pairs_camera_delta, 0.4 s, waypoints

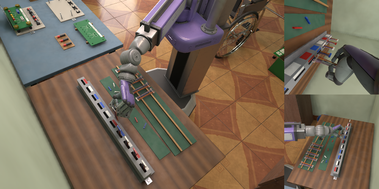R -110 77 752, -69 71 10, 63 67 -41, 0, tips 17 33 104, 18 61 104, 6 35 81, -9 30 74, -18 31 66. Base. Camera 1593, 7 -58 -81

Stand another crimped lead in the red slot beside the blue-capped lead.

position x=-14 y=+10 z=-1 rotation rx=-4.4 ry=-4.5 rz=+2.6 grip=+1 thumb thumb_x=+0 thumb_y=+0 thumb_z=+0 index index_x=+0 index_y=-1 index_z=+0 middle middle_x=+0 middle_y=+0 middle_z=+0 ring ring_x=+0 ring_y=+0 ring_z=-1 little little_x=+1 little_y=+0 little_z=+0 | base forward=+0 left=+0 turn_left=+0.0
